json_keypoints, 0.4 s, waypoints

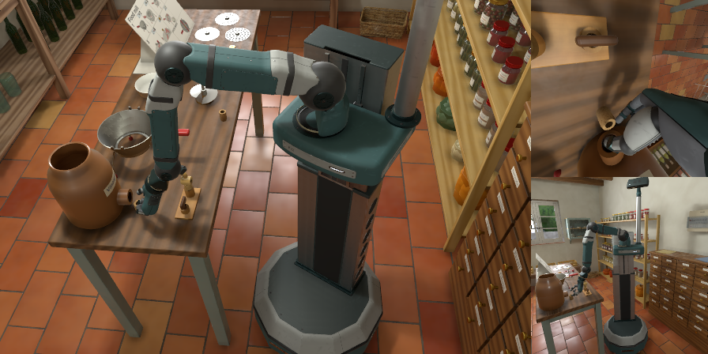R 358 -478 66, -5 -86 -50, 64 35 -68, 18, tips 16 23 125, 15 70 126, 6 44 74. Base. Camera 829 414 1186, -52 -41 -75, -57 82 -5
{"arm": {"points": [364.6, -374.6, 125.6, 345.9, -485.1, 78.7, 370.5, -471.6, 52.6], "thumb": [15.6, 23.3, 124.7], "index": [15.1, 69.6, 125.7], "middle": [6.4, 43.5, 74.4]}, "base": [0.0, 0.0, 0.000]}

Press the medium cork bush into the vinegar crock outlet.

{"arm": {"points": [364.4, -370.7, 134.5, 345.4, -481.3, 87.8, 370.0, -467.7, 61.5], "thumb": [15.4, 23.4, 124.7], "index": [14.9, 69.8, 125.7], "middle": [6.4, 43.4, 74.4]}, "base": [0.1, 0.0, 0.000]}
